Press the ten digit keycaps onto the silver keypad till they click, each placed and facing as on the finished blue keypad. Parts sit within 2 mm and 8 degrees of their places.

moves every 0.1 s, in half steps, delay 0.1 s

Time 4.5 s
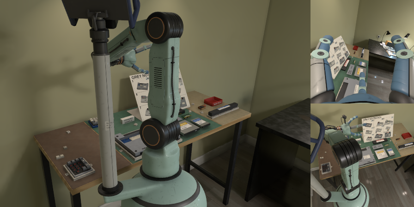C523 R490571569570507571567529431142t500418647i571541647m429541647e509526480

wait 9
R499502501t500501500i499500500m501500500
R490512505498500509500t500512500i490494500m510494500
R478524510495498517500
R463542518492496530500t500511499i491495499m509495499
R449558524488496540500t500507499i491495499m509495499
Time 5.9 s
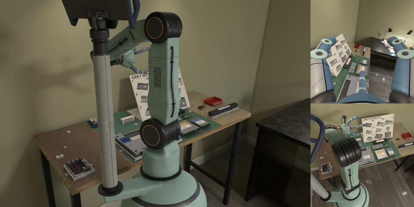C523 R488573570569513571565532431128t500428647i563536647m437536647e507527480

R442566529485498546500t500506500i490495500m510495500
R439570529486498549500t500505500i490494500m510494500
R439570529484498550500t500505500i489494500m511494500
R441572530484500550500t500507500i490494500m510494500
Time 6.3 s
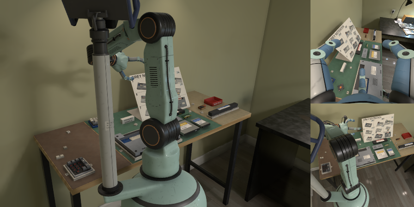C523 R475588575559541569553545428107t500436647i552530647m448530647e502527485

R439572532483500549500t500508500i490494500m510494500
R439572532484500548500t500509500i490494496m510494496
R441572530485502546500t500509500i490494492m510494492
R441574530485504543500t500509500i489494488m511494488
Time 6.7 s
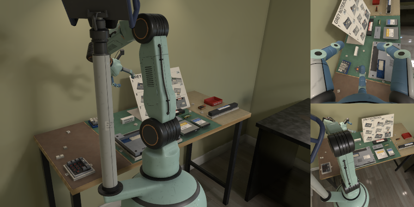C523 R461605582540567562534552422082t500445647i540523646m460523646e496529490

R441574530487506542500t500510498i489494489m511494489
R441574530488506540500t500512493i490494494m510494494
R439574529486506539500t500512489i492495497m508495497
R439576529486506539500t500512488
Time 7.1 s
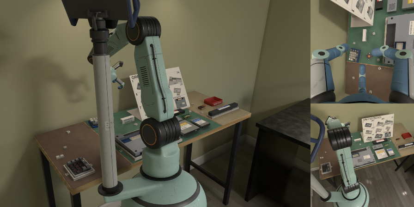C523 R447622588519582554514552416052t500458644i526515633m474515633e489532499

R441576530489508536500t500510493
R441576530488508535500t500508497
R441578530488508535500t500506499
R441576530488508532500t500497502i495497497m505497497
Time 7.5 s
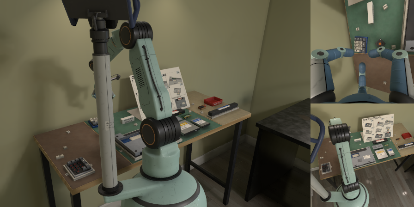C523 R433638595498589545495544411035t500472633i521512632m479512632e482539510

R445572528487508529500t500494502i500500501m500500501
R452564524489506528500t500504499i499499500m501499500
R463548518491504522500t500506498i502501501m498501501
R478532510495504514500
